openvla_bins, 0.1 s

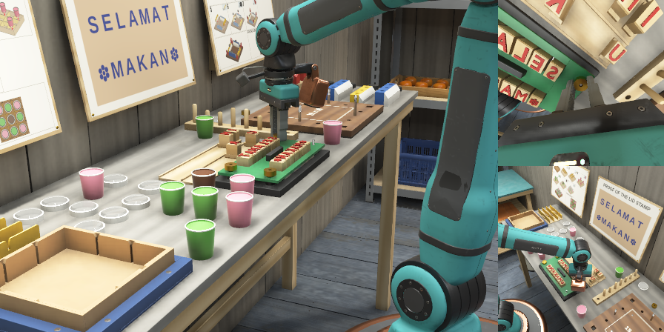R 69 -74 1527, 1 95 32, -41 -28 86, 23. Camera 455, -1 -95 -31

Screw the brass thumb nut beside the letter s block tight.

128 128 128 128 148 134 36
